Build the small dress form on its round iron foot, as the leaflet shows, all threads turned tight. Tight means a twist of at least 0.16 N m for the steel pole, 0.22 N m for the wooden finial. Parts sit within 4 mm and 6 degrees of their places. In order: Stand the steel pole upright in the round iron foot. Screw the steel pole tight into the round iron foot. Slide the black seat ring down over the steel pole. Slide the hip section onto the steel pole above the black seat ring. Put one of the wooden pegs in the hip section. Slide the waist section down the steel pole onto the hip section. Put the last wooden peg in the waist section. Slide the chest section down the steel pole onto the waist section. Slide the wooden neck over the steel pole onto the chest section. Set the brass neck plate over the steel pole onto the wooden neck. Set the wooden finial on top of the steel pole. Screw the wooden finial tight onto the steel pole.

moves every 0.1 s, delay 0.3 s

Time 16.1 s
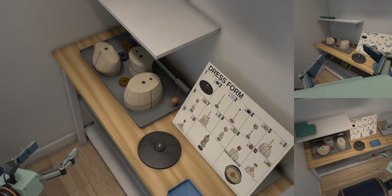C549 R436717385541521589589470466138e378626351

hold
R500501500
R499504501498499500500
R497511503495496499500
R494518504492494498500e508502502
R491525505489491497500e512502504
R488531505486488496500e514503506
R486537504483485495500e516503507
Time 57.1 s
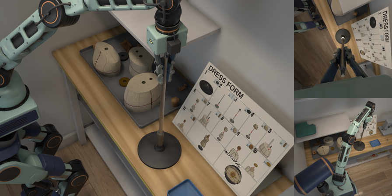C549 R514692434501600500594499535013e437656461

R500500500500551500500
R500500500500552500500
R500500500500553500500
R500500500500552500500
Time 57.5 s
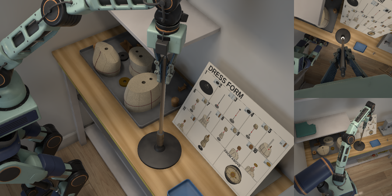C549 R514692434501600500591499459013e438657463

R500500500500552500500
R500500500500552500500
R500500500500549500500
R500500500500530500500
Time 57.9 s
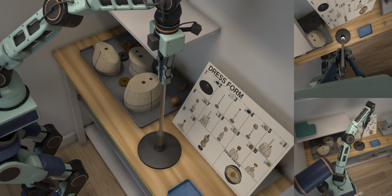C549 R513692434501600500535500406013e439658465

R500500500500511500500
hold
hold
R500500500500500500513
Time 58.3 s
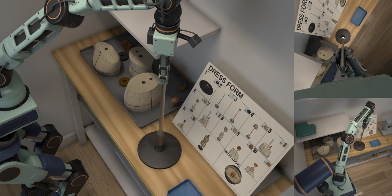C549 R513692434501600500479500402013e439659465

hold
hold
hold
R500500500500496500500
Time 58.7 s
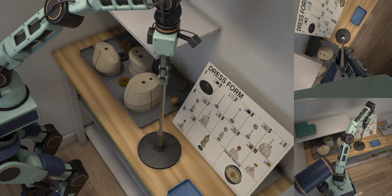C549 R513692434502600500479500402019e439659465

R500500500500478500500
R500500500500459500500
R500499500500449500500
R500499500500448500500
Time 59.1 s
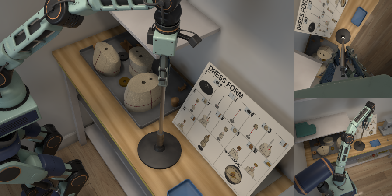C549 R513692434501600500485500401026e439658465

R500500499500447500500e500500499
R500500500500448500500
R500501501500449500500
R500500500500448500500
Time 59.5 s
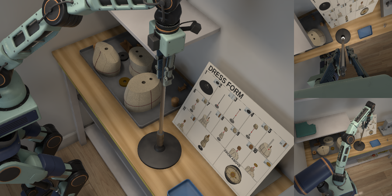C549 R513692434501600500557499418026e438658464

R500500499500448500500
R500500500500447500500
R499500500500447500500
R500499500500449500500
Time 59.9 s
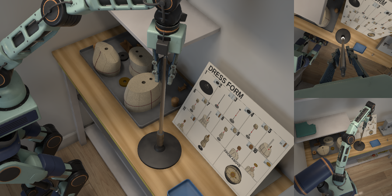C549 R514692434501600500598499481026e438657463

R501500500500449500500
R500500500500448500500
R500500500500448500500
R500500500500447500500
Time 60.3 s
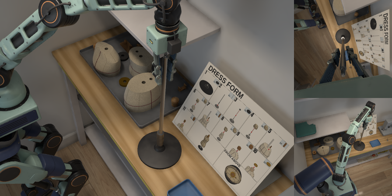C549 R513692434501600500582499557026e437656462

R500500500500449500500
R499500500500448500500
R500500500500448500500e500500500
R500500500500448500500
